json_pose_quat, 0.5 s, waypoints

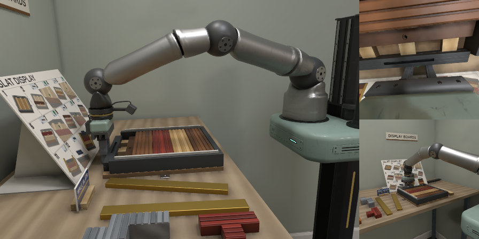R 731 119 862, 0 0 -100, 2 100 0, 28. Base. Camera 598 884 1150, -11 -97 -23, -99 12 -3
{"arm": {"position": [0.731, 0.119, 0.862], "rotation": [0.001, -0.012, -1.000, -0.002], "gripper": 0.028}, "base": [0.000, 0.000, 0.000]}

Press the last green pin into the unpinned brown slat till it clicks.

{"arm": {"rotation": [-0.002, -0.014, -1.000, 0.001], "gripper": 0.022}, "base": [0.000, 0.001, 0.000]}
